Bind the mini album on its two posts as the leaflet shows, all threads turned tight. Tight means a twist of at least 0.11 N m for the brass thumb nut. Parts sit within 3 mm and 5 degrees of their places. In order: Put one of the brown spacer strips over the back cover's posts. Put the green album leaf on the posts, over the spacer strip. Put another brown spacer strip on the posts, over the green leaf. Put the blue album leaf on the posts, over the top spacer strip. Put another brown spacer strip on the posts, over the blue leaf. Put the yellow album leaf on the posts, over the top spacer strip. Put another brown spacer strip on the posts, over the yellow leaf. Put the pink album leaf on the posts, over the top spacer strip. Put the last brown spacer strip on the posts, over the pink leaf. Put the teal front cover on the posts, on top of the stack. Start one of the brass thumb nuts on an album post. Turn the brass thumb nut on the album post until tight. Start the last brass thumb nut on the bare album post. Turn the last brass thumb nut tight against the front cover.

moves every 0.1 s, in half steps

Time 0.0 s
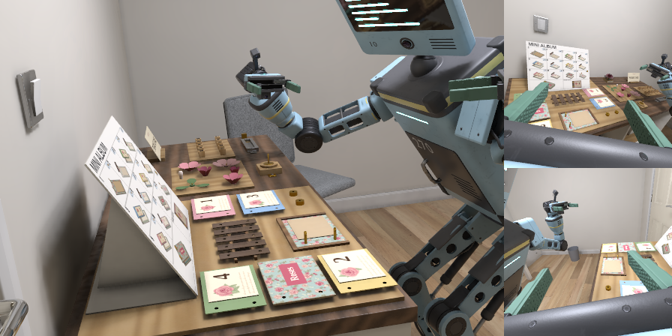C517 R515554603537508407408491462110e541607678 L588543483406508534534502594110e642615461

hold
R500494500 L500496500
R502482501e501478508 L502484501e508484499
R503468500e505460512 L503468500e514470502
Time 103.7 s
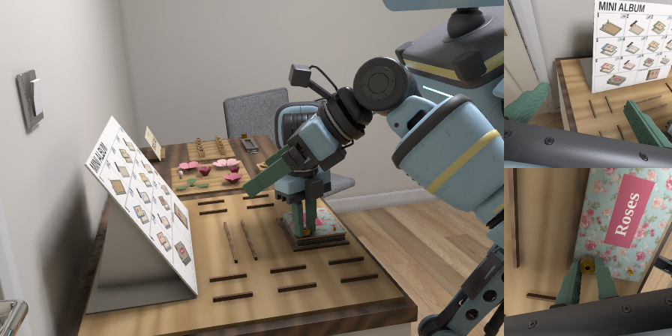C517 R519613492500600499588500548021e535572568 L498560427421557523528500596110e589576378

R498502506503596500500e504510498
R498502506503558500500
R498502506503520500500
hold
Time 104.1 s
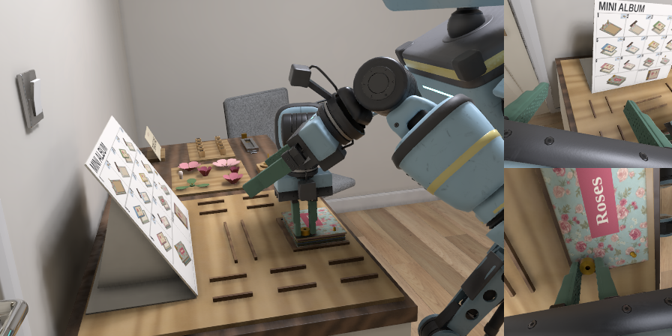C517 R519613492500600499599500514021e535574567 L498560427421557523528500596110e589576378

hold
R500500500500500500500
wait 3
R500500500
hold
hold
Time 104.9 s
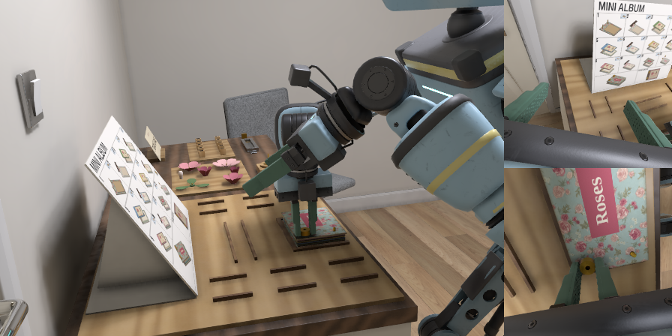C517 R519613492500600499599500514021e535574567 L498560427421557523528500596110e589576378

hold
R500500500500500500510
hold
hold
hold
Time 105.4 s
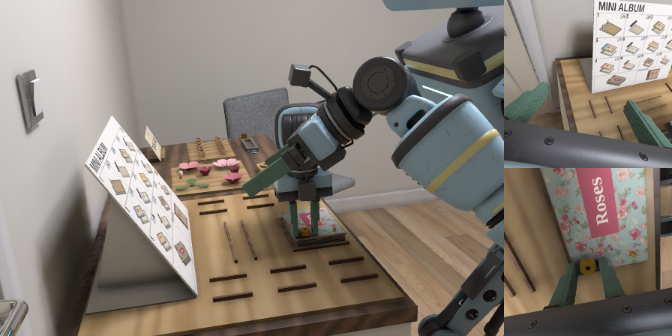C517 R519613492500600499599500514031e535574567 L498560427421557523528500596110e589576378

R500500500500490500500
R500500503500450500500
R499500507500410500500
R499500504500394500500
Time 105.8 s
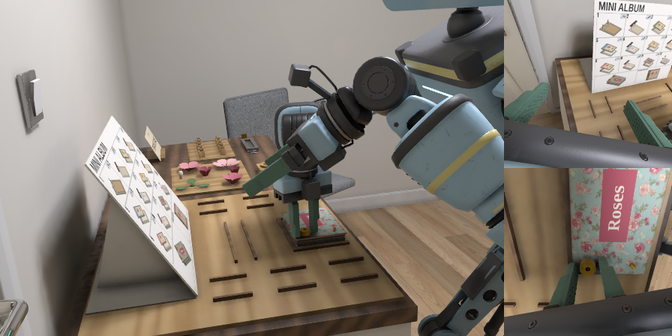C517 R519613493500600500588500548031e534572568 L498560427421557523528500596110e589576378

R500500500500390500500
R500500500500390500500
R500500500500390500500
R499500502500392500500
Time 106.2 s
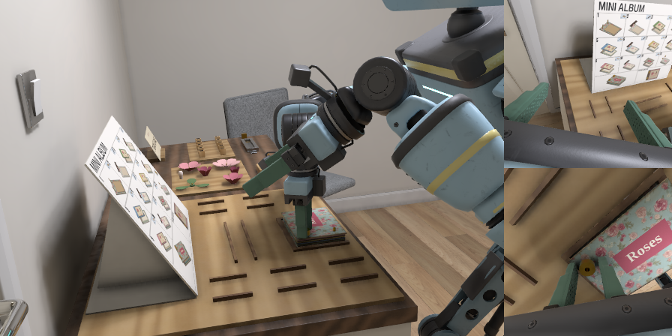C517 R519613493500600500524500597031e533568569 L498560427421557523528500596110e589576378

R500498500500392500500
R500498500500390500500
R500500500500390497500
R500500500500392497500
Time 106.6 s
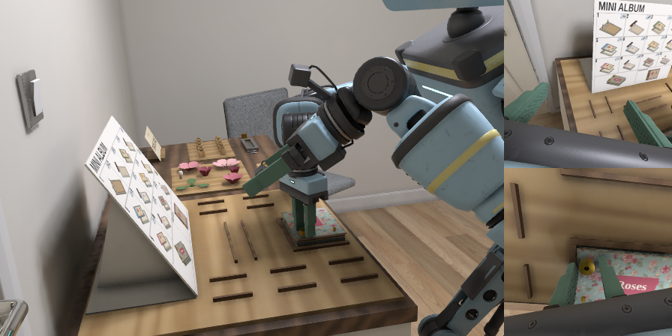C517 R519613493500600500445500584031e532564569 L498560427421557523528500596110e589576378

R500500500500390500500
R500500500500390500500
R500500500498390499500
R500500500498390499500
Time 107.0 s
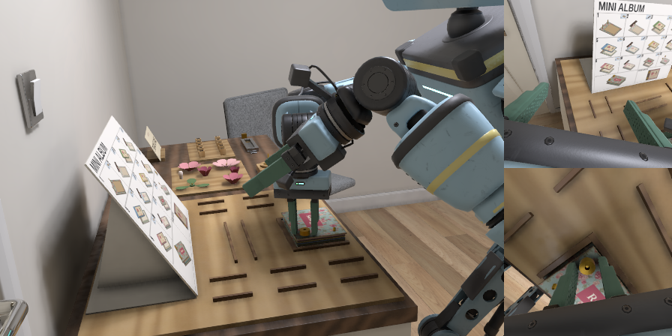C517 R519613493500600500401500516031e532561569 L498560427421557523528500596110e589576378

R500500500500390500500
R500500500500390500500
R500500500498392499500
R500500500498390499500
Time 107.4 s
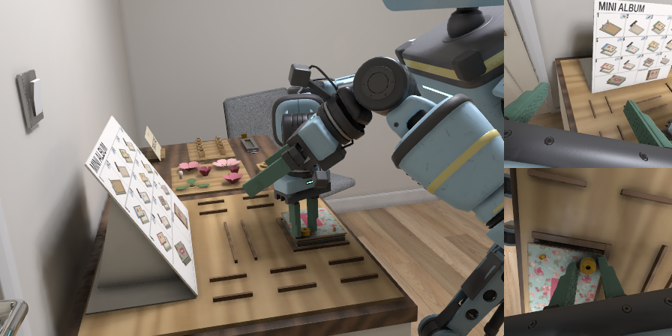C517 R519613493500600500421500438031e531559570 L498560427421557523528500596110e589576378

R500500500500390500500
R500500500500390500500
R500500500501390498500
R500500500501390498500
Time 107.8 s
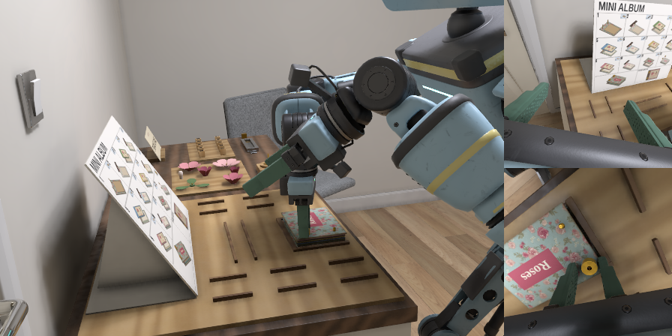C517 R519613493500600500492500400031e531557569 L498560427421557523528500596110e589576378

R500500500498390499500
R500500500498390499500
R500500500500390500500
R498498499500390500500
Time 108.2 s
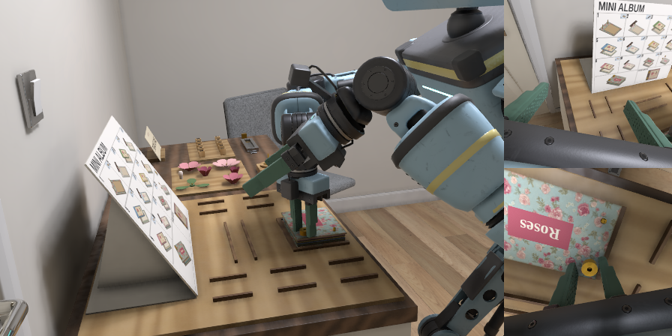C517 R519613493500600500568500427031e531555569 L498560427421557523528500596110e589576378

R500500500500402500500
R500500500500442500500
hold
R500500500500498500500
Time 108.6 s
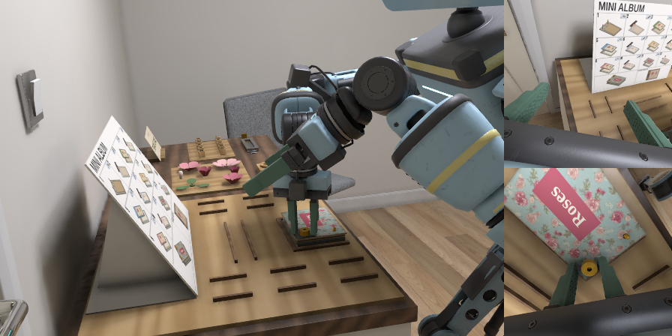C517 R519613493500600500594500466031e531555569 L498560427421557523528500596110e589576378

R500500500500500500469
hold
hold
hold
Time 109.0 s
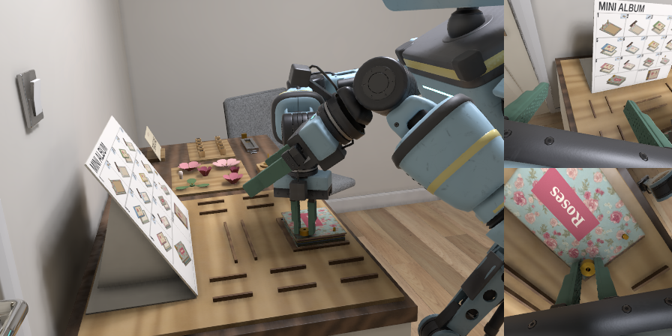C517 R519613493500600500594500466020e531555569 L498560427421557523528500596110e589576378

R499500502500512500500
R499500502500552500500
R499502502500590500500
R499500502502608501500
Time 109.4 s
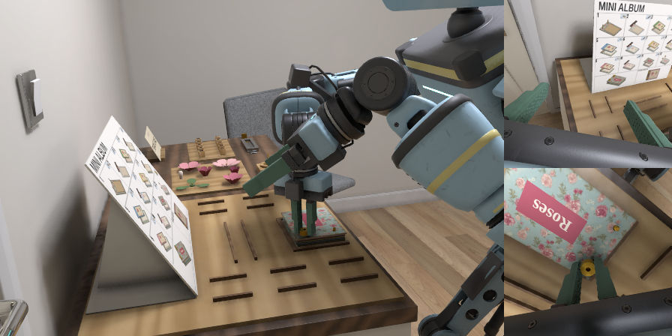C517 R519613493500600500576500435019e531555569 L498560427421557523528500596110e589576378

R499500502502612501500
R497500503502612501500
R497502503502612501500
R497502503502612501500
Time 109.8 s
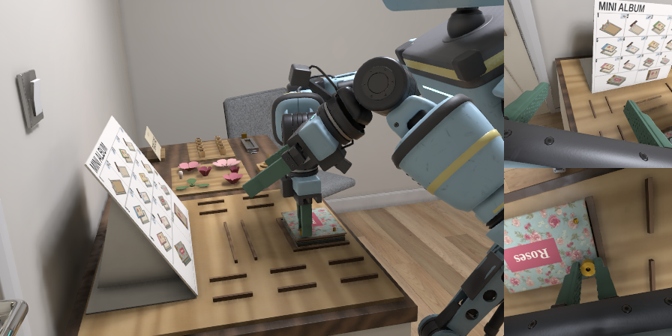C517 R519613493500600500504500400019e531557569 L498560427421557523528500596110e589576378

R497502503502612501500
R497502503502612501500
R496500505502612501500
R498502506502612501500
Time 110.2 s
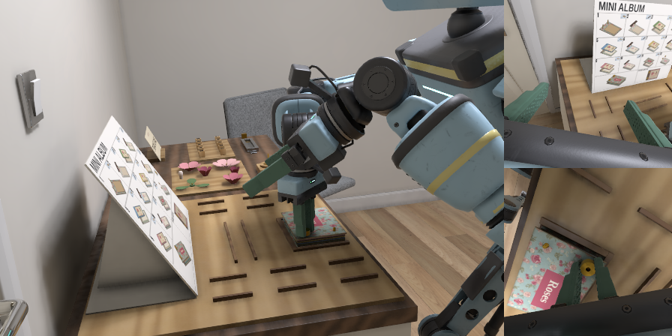C517 R519613492500600499428500430019e531559569 L498560427421557523528500596110e589576378

R498502506503610500500
R498502506503614500500
R498502506503614500500
R499502504503612500500
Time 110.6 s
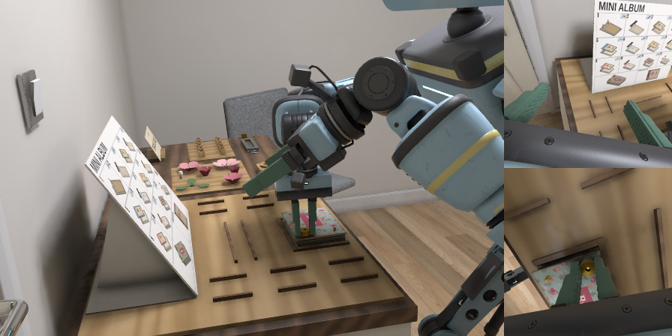C517 R519613492500600499400500506019e532561569 L498560427421557523528500596110e589576378

R499500504503612500500
R499500504503612500500
R499502504503612500500
R499502504502612501500
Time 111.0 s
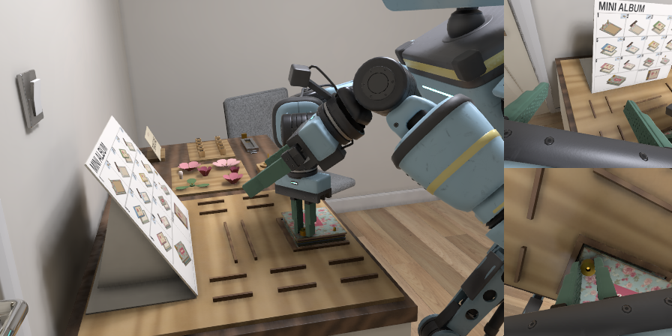C517 R519613492500600499437501577019e532564569 L498560427421557523528500596110e589576378

R499502504502614501500
R499502504503614500500
R500500503503610500500
R500500503503612500500
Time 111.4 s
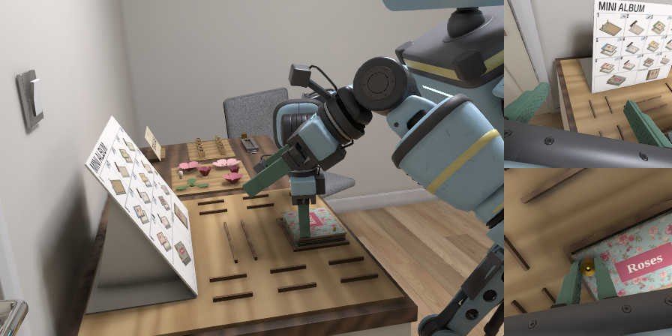C517 R519613493500600499516501599019e533567569 L498560427421557523528500596110e589576378

R500502503502610501500
R500502503502610501500
R500502503502612501500
R500502500500610500500
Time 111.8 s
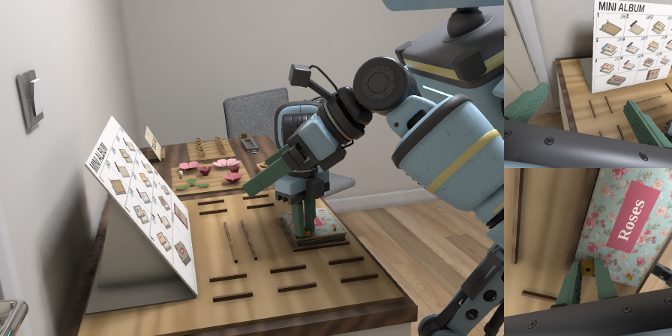C517 R519613493500600500584500555019e534571568 L498560427421557523528500596110e589576378

R500502500500600500500
R500500500500560500500
hold
hold
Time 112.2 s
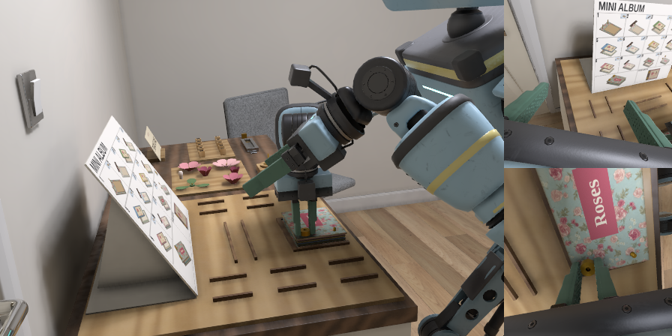C517 R519613493500600500599500511019e535574567 L498560427421557523528500596110e589576378

R499500502501500498511
hold
R500500500500500500500
hold
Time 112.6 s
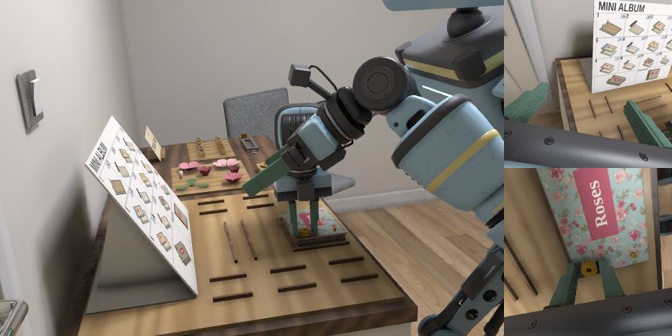C517 R519613493500600500599500510030e535574567 L498560427421557523528500596110e589576378

hold
R500500500500470500500
R500500500500426500500
R500500500500400500500
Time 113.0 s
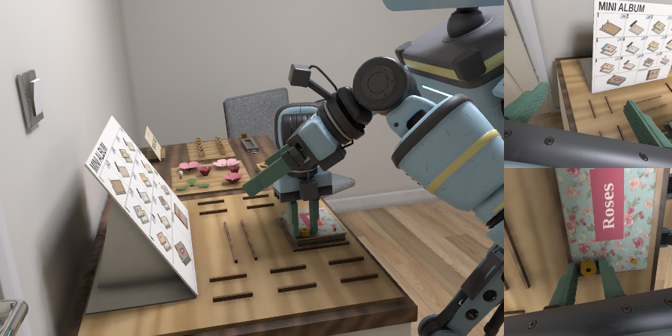C517 R519613493500600500593500536030e535572568 L498560427421557523528500596110e589576378

R500500500498390499500
R500500500498388499500
R500500500500390500500
R500500500500390500500
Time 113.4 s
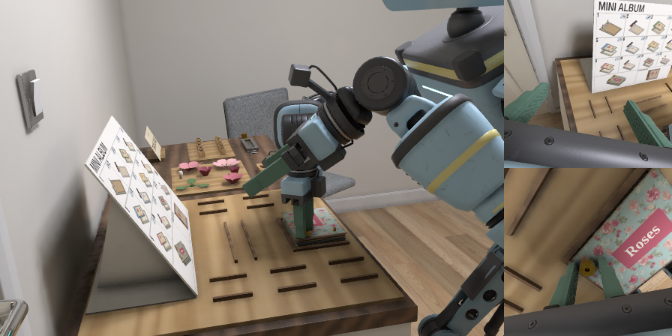C517 R519613493500600500537500593030e533568568 L498560427421557523528500596110e589576378

R500500500500388500500
R500500500498390499500
R500500500500390497500
R500500500500390500500
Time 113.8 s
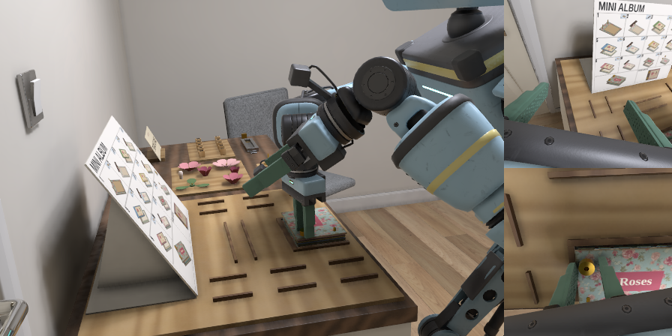C517 R519613493501600500456500590030e532565569 L498560427421557523528500596110e589576378

R498500499500390500500
R500500500500390500500
R500498500498390499500
R499500502498390499500
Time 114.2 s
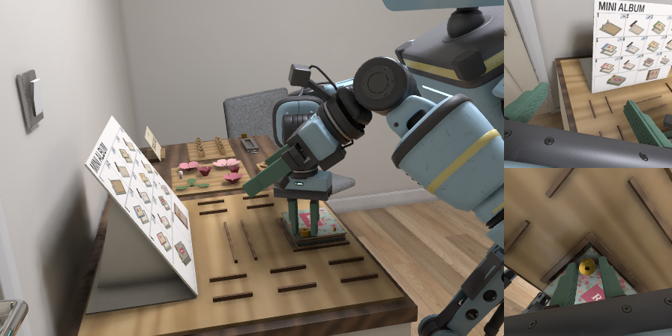C517 R519613493500600500404500527030e532562569 L498560427421557523528500596110e589576378

R500500500500392500500
R500500500500390500500
R500500500500388500500
R500500500500390497500
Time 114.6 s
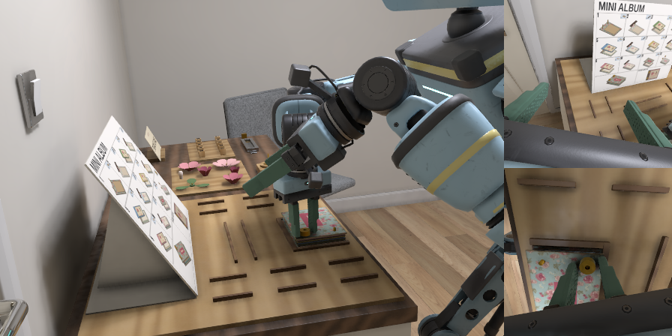C517 R519613493500600500414500448030e531559569 L498560427421557523528500596110e589576378

R500500500500388497500
R500500500500388500500
R500500500500390500500
R500500500500392500500
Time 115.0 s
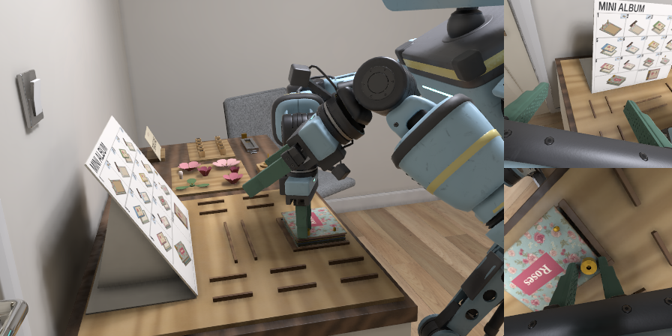C517 R519613493500600500481500402030e531557569 L498560427421557523528500596110e589576378

R500500500498390499500
R500500500500390497500
R500500500500390500500
R500500500500388500500
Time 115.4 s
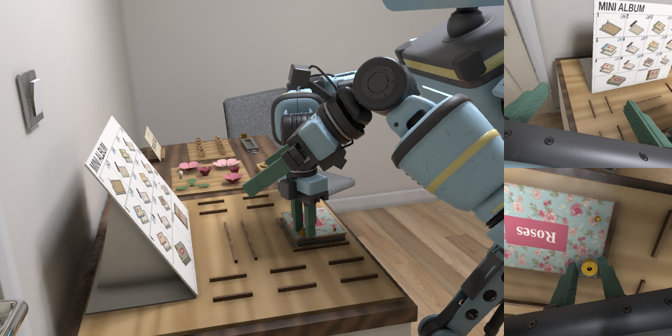C517 R519613493500600500560500420030e531556569 L498560427421557523528500596110e589576378

R500500500500390500500
R500500500500420500500
R500500500500464500500
hold
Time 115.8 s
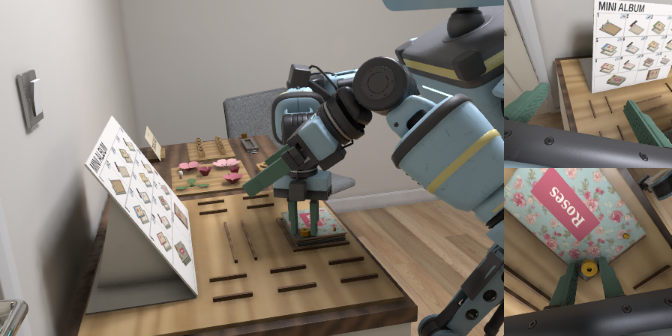C517 R519613493500600500594500466030e531555569 L498560427421557523528500596110e589576378

R500500500500500500469
hold
hold
hold
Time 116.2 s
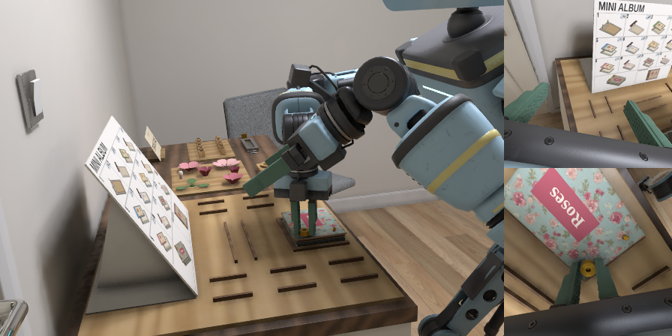C517 R519613493500600500594500466021e531555569 L498560427421557523528500596110e589576378

hold
R497500500500530500500
R497500500500574500500
R497500500500602500500
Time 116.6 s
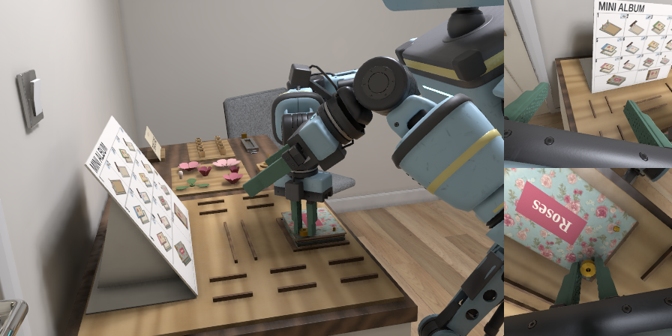C517 R519613493500600500576500435021e531555569 L498560427421557523528500596110e589576378

R497500500502610501500
R497500500502612501500
R496500502500612503500
R496500502500612503500
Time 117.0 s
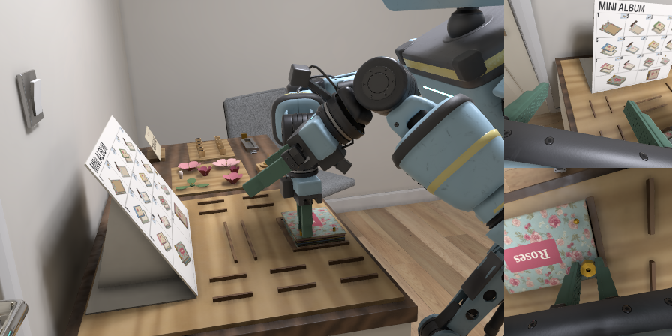C517 R520613493500600500504500400021e531557569 L498560427421557523528500596110e589576378

R496500502502614501500
R496500505502612501500
R496500505502612501500
R496500505502614501500
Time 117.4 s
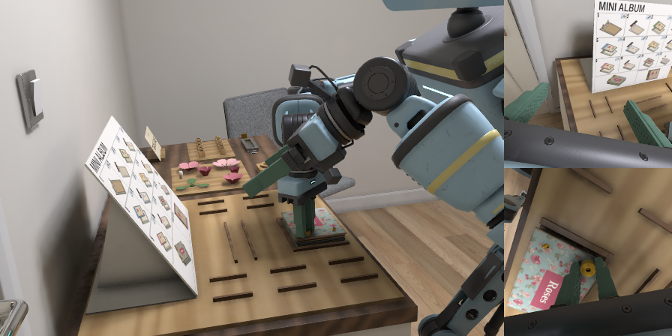C517 R519613492500600499429500430021e531559569 L498560427421557523528500596110e589576378

R496500505502614501500
R498500506503612500500
R498502506503612500500
R498502506503612500500
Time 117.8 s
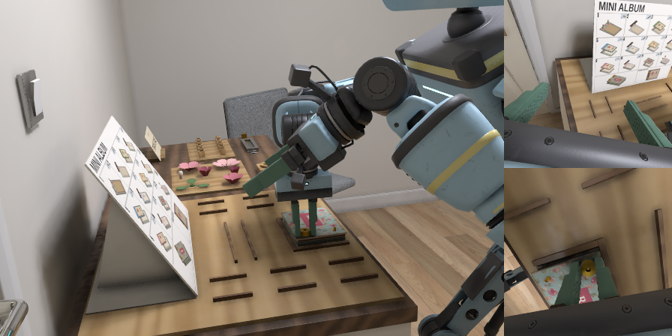C517 R519613492500600499400500505021e532561569 L498560427421557523528500596110e589576378

R498500506503614500500
R499500507503612500500
R501500506503612500500
R501502506503614500500
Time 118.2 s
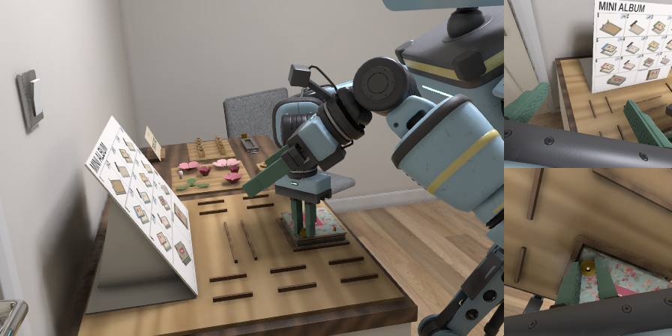C517 R519613492500600499437501578021e532564569 L498560427421557523528500596110e589576378

R499500504503612500500
R499500504503612500500
R500500503502612501500
R500500503502612501500
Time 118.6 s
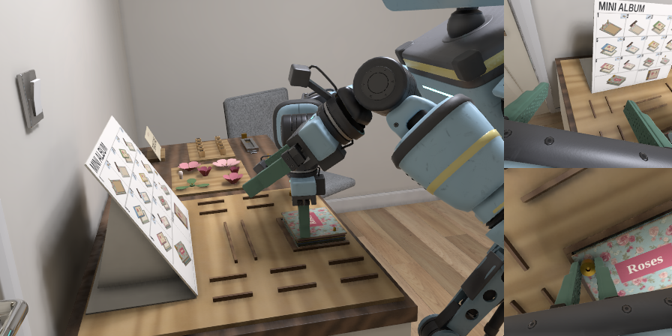C517 R519614493500600499515501599021e533567569 L498560427421557523528500596110e589576378

R500500503502612501500
R500500503503612500500
R500500503503612500500
R500500503500612500500
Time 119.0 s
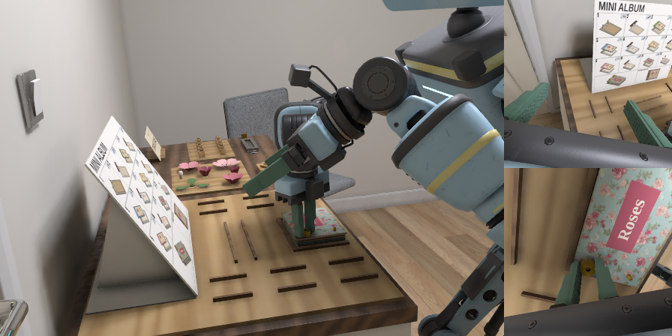C517 R519614493500600500584500554021e534571568 L498560427421557523528500596110e589576378

R500500500500610500500
R500500500502580501500e503506497
R500500500502536501500
R500500500500508500500
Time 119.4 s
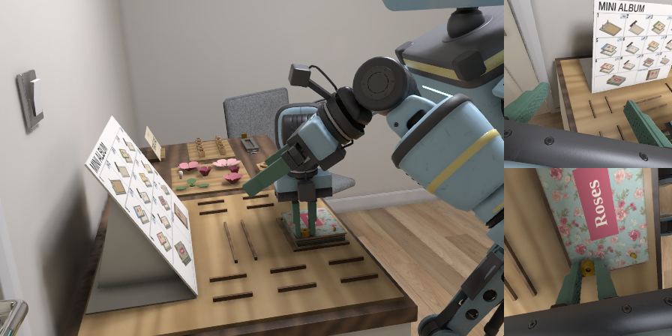C517 R519614493500600500599500511019e535573567 L498560427421557523528500596110e589576378

hold
R500500500500500500511
hold
hold
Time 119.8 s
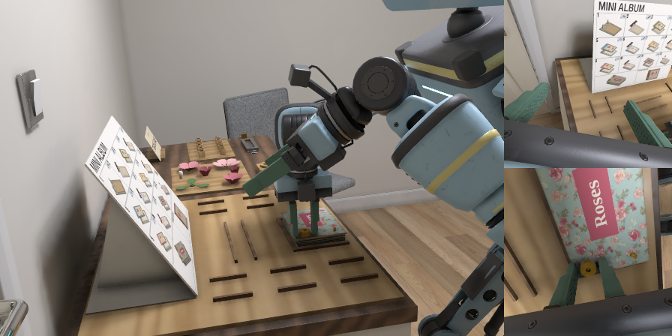C517 R519614493500600500599500510030e535573567 L498560427421557523528500596110e589576378

R500500500500472500500
R500500500500428500500
R500500500498402499500
R500500500500394497500
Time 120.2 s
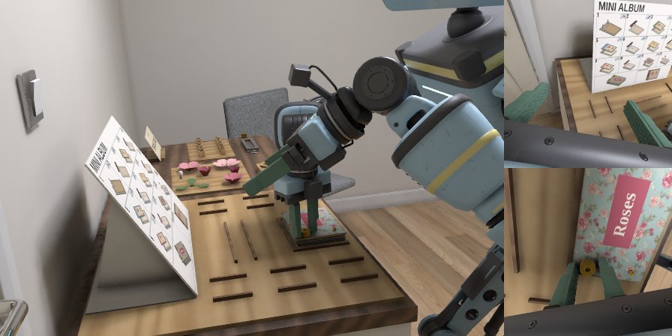C517 R519614493500600500579500561030e534571568 L498560427421557523528500596110e589576378

R500500500500392500500
R500500500500394500500
R499500502500394500500
R500500500498392499500
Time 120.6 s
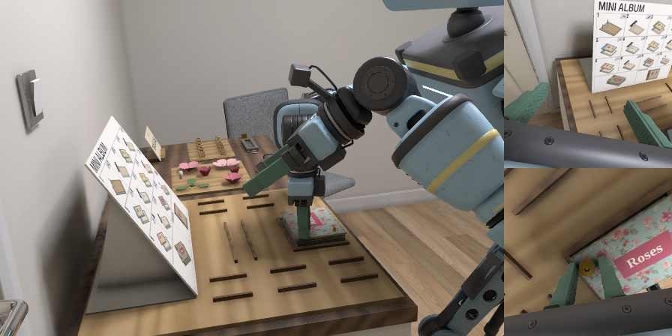C517 R519614493500600500511500599030e533567569 L498560427421557523528500596110e589576378

R500500500498394499500
R500500500500394500500
R500498500500394500500
R500500500501392498500
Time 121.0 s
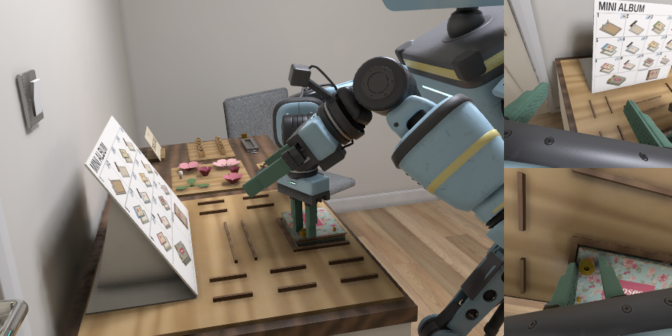C517 R519614493500600500435500576030e532563569 L498560427421557523528500596110e589576378

R500500500498392499500
R500500500498394499500
R500500500500394500500
R501500498500394500500
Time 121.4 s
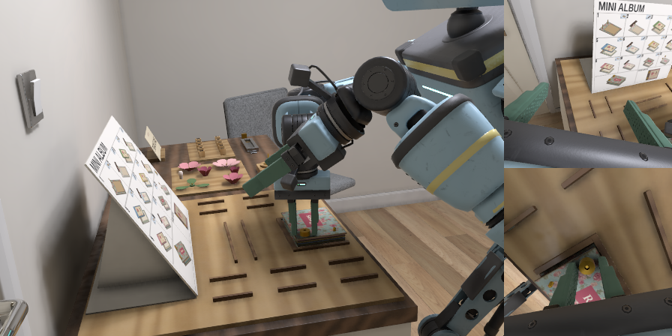C517 R519614493500600500400500506030e532561569 L498560427421557523528500596110e589576378

R500500500498394499500
R500500500498394499500
R500500500500394500500
R500500500500394500500
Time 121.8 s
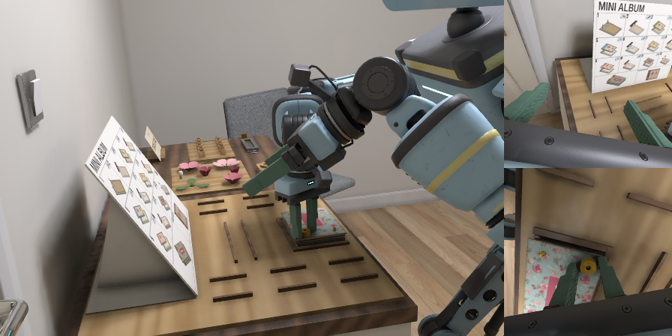C517 R519614493500600500427500432030e531559570 L498560427421557523528500596110e589576378

R500500500501394498500
R500500500501394498500
R500500500498392499500
R500500500498392499500
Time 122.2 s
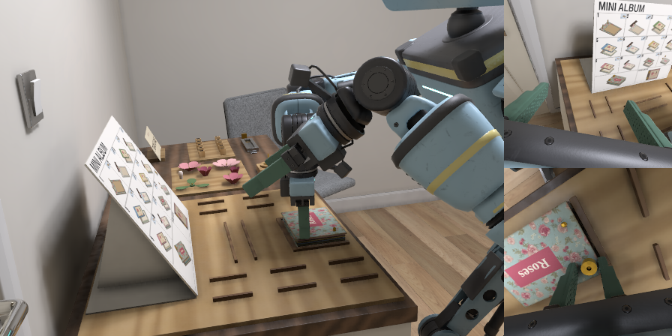C517 R519614493500600500499500400030e531557569 L498560427421557523528500596110e589576378

R500500500500394500500
R498500499500394500500
R500498500500420500500
R500498500500464500500
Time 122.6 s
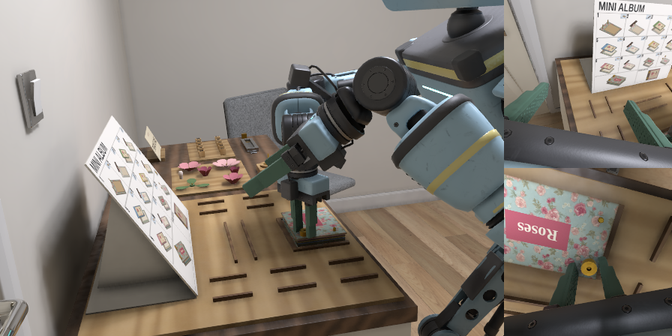C517 R519613493500600500560500420030e531555569 L498560427421557523528500596110e589576378

hold
R500502500500500500469
hold
hold
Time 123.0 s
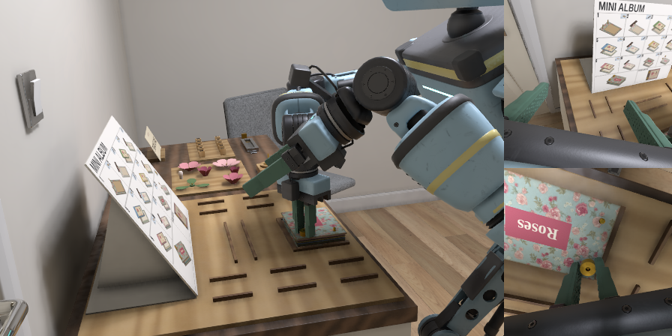C517 R519614493500600500561500421021e531555569 L498560427421557523528500596110e589576378

hold
hold
R497500503500530500500
R497500503500574500500
R497500503502602501500
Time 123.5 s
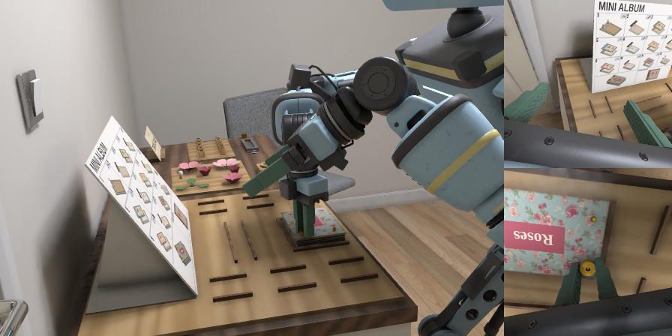C517 R519614493500600500539500408021e531556569 L498560427421557523528500596110e589576378

R497500503502610501500
R497500503502610501500
R499500504502612501500
R499500504502612501500
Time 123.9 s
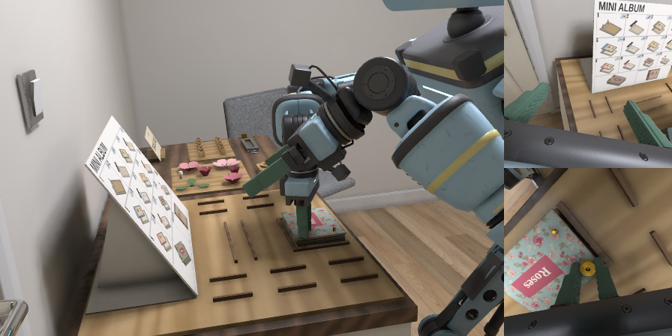C517 R519614493500600500460500408021e531558569 L498560427421557523528500596110e589576378

R499500504500612500500
R497500503500612500500
R497500503502610501500
R499500504503610500500
